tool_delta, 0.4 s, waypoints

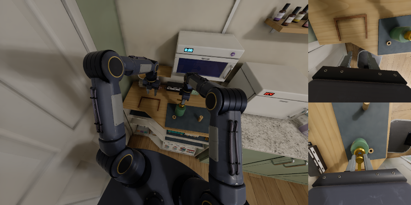R 223 619 497, 0 100 0, -23 1 -97, 23. L -17 554 523, 0 100 0, 93 0 -37, 46. Base. Camera 788, 0 79 62, 100 0 0

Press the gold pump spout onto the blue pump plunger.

R500500503499500500512 L502500501500500500500 B500500500
